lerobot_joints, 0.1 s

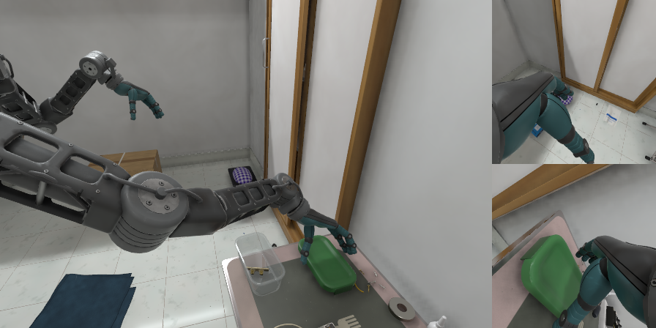R joints 47 29 -56 48 4 -64 41, 661 -454 35, -19 -54 -82, 95 -32 -1, 96, tips 15 -20 119, 21 111 121, 4 112 122, -12 114 118. L joints 5 44 -3 142 43 -91 75, 429 209 308, 6 -53 -85, -91 -37 17, 96, tips 15 12 123, 21 -106 124, 4 -106 125, -13 -107 122. Torso joints 110. Base. Camera 222 -721 572, 50 73 -47, 82 -57 -2
{"right_j1.pos": 46.8, "right_j2.pos": 28.6, "right_j3.pos": -56.5, "right_j4.pos": 48.3, "right_j5.pos": 3.6, "right_j6.pos": -63.6, "right_j7.pos": 41.2, "right_grip.pos": 100, "right_thumb_x.pos": 15.0, "right_thumb_y.pos": -20.0, "right_thumb_z.pos": 118.7, "right_index_x.pos": 21.0, "right_index_y.pos": 111.2, "right_index_z.pos": 121.2, "right_middle_x.pos": 3.9, "right_middle_y.pos": 112.2, "right_middle_z.pos": 122.0, "right_ring_x.pos": -12.4, "right_ring_y.pos": 113.7, "right_ring_z.pos": 117.8, "left_j1.pos": 5.2, "left_j2.pos": 44.0, "left_j3.pos": -3.2, "left_j4.pos": 141.8, "left_j5.pos": 43.3, "left_j6.pos": -90.8, "left_j7.pos": 74.6, "left_grip.pos": 100, "left_thumb_x.pos": 15.1, "left_thumb_y.pos": 12.0, "left_thumb_z.pos": 123.1, "left_index_x.pos": 21.1, "left_index_y.pos": -105.6, "left_index_z.pos": 124.2, "left_middle_x.pos": 4.0, "left_middle_y.pos": -106.2, "left_middle_z.pos": 125.3, "left_ring_x.pos": -12.6, "left_ring_y.pos": -106.9, "left_ring_z.pos": 121.5, "t1.pos": 109.9, "forward.pos": 0.0, "left.pos": 0.0, "turn_left.pos": 0.0}

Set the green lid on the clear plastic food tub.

{"right_j1.pos": 46.8, "right_j2.pos": 26.9, "right_j3.pos": -56.8, "right_j4.pos": 44.6, "right_j5.pos": 2.7, "right_j6.pos": -61.1, "right_j7.pos": 42.2, "right_grip.pos": 100, "right_thumb_x.pos": 15.0, "right_thumb_y.pos": -16.7, "right_thumb_z.pos": 119.8, "right_index_x.pos": 21.0, "right_index_y.pos": 106.8, "right_index_z.pos": 122.7, "right_middle_x.pos": 3.9, "right_middle_y.pos": 109.4, "right_middle_z.pos": 123.0, "right_ring_x.pos": -12.4, "right_ring_y.pos": 112.2, "right_ring_z.pos": 118.8, "left_j1.pos": 5.2, "left_j2.pos": 44.0, "left_j3.pos": -3.2, "left_j4.pos": 141.9, "left_j5.pos": 43.3, "left_j6.pos": -90.8, "left_j7.pos": 74.6, "left_grip.pos": 100, "left_thumb_x.pos": 15.0, "left_thumb_y.pos": 12.0, "left_thumb_z.pos": 123.1, "left_index_x.pos": 21.1, "left_index_y.pos": -105.6, "left_index_z.pos": 124.2, "left_middle_x.pos": 4.0, "left_middle_y.pos": -106.2, "left_middle_z.pos": 125.3, "left_ring_x.pos": -12.6, "left_ring_y.pos": -106.9, "left_ring_z.pos": 121.5, "t1.pos": 110.0, "forward.pos": -0.1, "left.pos": -0.2, "turn_left.pos": 0.0}
